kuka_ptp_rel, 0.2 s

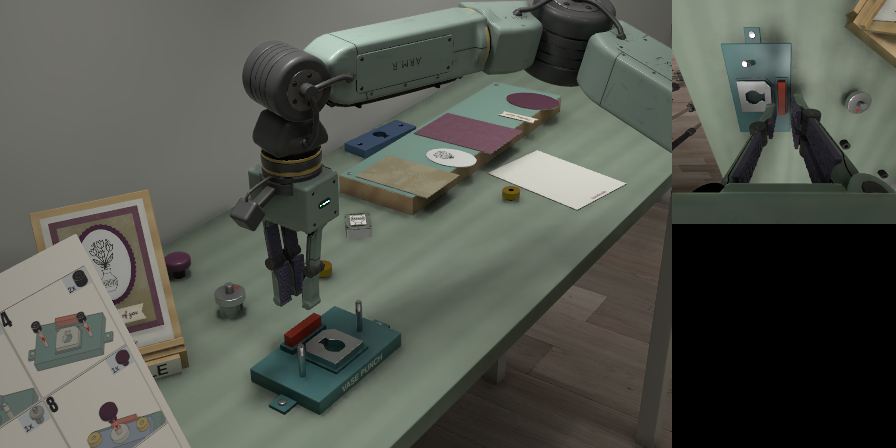R joints 21 103 -86 95 -77 92 -17, 693 245 86, 0 0 -100, 100 3 0, 19. Torso joints 587. Base. Camera 65 882 660, 58 -65 -48, -76 -65 -4

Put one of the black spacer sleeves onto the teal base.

PTP_REL {A1 2.01, A2 0.99, A3 0.63, A4 -0.07, A5 -0.64, A6 -0.47, A7 1.69}
GRIP(35.6)
